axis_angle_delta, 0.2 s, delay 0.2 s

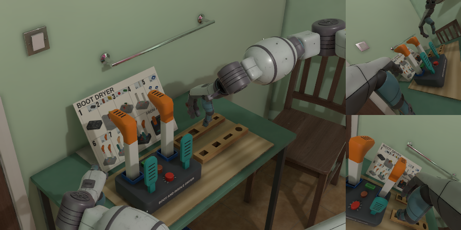R 716 -185 275, 4 -3 -100, 88 -46 5, 40, tips 22 27 153, 30 88 154, 5 88 154. L 867 247 212, 18 -38 -91, -38 82 -42, 119, tips 22 14 152, 30 -130 154, 6 -130 154. Base. Camera 271 1013 1183, 34 -74 -58, -91 -42 0

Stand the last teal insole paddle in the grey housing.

right position: -4.4 -8.2 1.8; rotation: -0.04 1.00 0.07 0.3; thumb: 0.0 0.0 0.0; index: 0.1 0.0 0.0; middle: 0.0 0.0 0.0
left position: 0.0 0.0 0.1; rotation: 0.85 -0.48 0.22 0.1
base: 0.0 0.0 0.0
